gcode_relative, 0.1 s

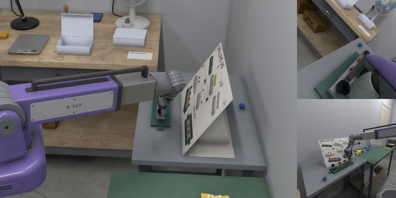R 614 245 908, -1 -1 -100, 9 100 -1, 7, tips 14 27 122, 15 65 123, 7 33 70, -8 29 64, -17 31 56. Base. Camera 188 -968 1844, 24 79 -57, 96 -29 1

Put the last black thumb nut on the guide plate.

G91 G1 X-0.8 Y-0.9 Z-0.1 A0.0 B0.3 C-11.6 S0.0
